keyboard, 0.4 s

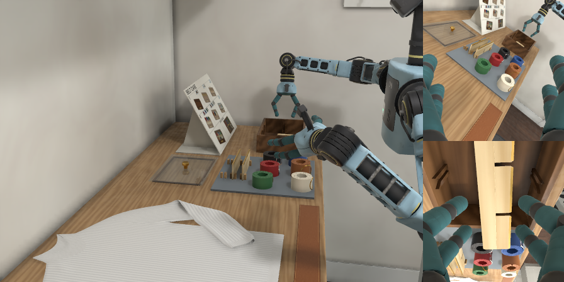R 309 485 1900, -6 97 -24, 99 2 -16, 51, tips 19 -34 131, 19 33 131, -19 33 131, -19 -33 131. L 216 349 1131, -22 21 95, 87 -40 29, 112, tips 19 66 131, 19 -66 131, -19 -66 131, -19 66 131. Base. Camera 629, 0 30 95, 100 0 0

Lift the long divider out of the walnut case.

R> a1 f16 s8 k3 q1 z14 thumb 0 -5 0 index 0 5 0 middle 0 5 0 ring 0 -5 0
